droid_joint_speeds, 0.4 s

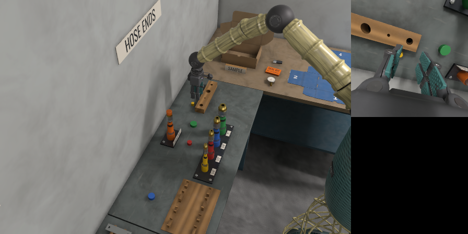R joints 124 29 1 77 -22 -47 0, 833 -532 125, -1 1 -100, 15 99 1, 42. Torso joints 714. Base. Camera 555 838 1388, 20 -66 -72, -97 -25 -4

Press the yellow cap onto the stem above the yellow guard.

[-0.30, 0.04, 0.10, -0.37, 0.05, -0.08, -0.12, 0.63, 0.001, 0.000, 0.000, 0.000]
